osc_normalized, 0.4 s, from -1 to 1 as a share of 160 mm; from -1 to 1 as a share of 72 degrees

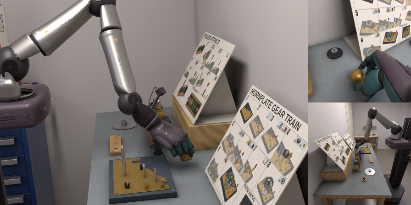R 589 -115 48, 38 31 -87, 63 -77 0, 18, tips 15 24 124, 15 69 125, 6 44 68, -10 40 60, -21 40 54. Base. Camera 416 -1392 584, 6 96 -27, 99 -8 -6

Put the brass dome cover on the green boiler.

[-0.034, 0.379, 0.415, -0.002, 0.003, 0.243, 0.94, 0.000, 0.000, 0.000, 0.000, 0.000, 0.000, 0.000, 0.000, -0.015, 0.000, 0.003, -0.008, -0.002, -0.001, -0.007, 0.000, 0.000, 0.000]
